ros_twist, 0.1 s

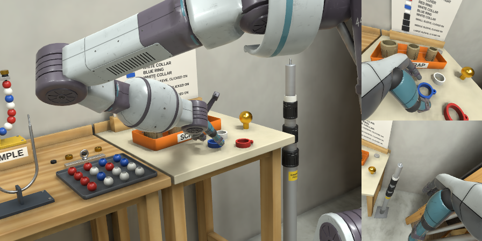R 540 -364 1166, 0 0 -100, 100 0 0, 119, tips 21 -14 152, 30 130 154, 6 130 155. L 631 185 850, 36 -61 -70, -86 -51 1, 42, tips 22 -15 153, 22 -100 155, 9 -55 93. Camera -815 522 1367, 95 -15 -29, -18 -98 -7

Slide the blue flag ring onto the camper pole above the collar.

right_twist: {linear: {x: 0.000, y: 0.000, z: 0.000}, angular: {x: 0.00, y: 0.00, z: 0.00}}
right_gripper: {position: 0.119}
right_thumb: {thumb_x: 0.000, thumb_y: 0.000, thumb_z: 0.000}
right_index: {index_x: 0.000, index_y: 0.000, index_z: 0.000}
right_middle: {middle_x: 0.000, middle_y: 0.000, middle_z: 0.000}
left_twist: {linear: {x: 0.020, y: -0.028, z: -0.033}, angular: {x: 0.00, y: 0.00, z: 0.00}}
left_gripper: {position: 0.029}
left_thumb: {thumb_x: -0.005, thumb_y: -0.038, thumb_z: 0.000}
left_index: {index_x: -0.001, index_y: 0.035, index_z: 0.000}
left_middle: {middle_x: 0.000, middle_y: 0.000, middle_z: 0.000}
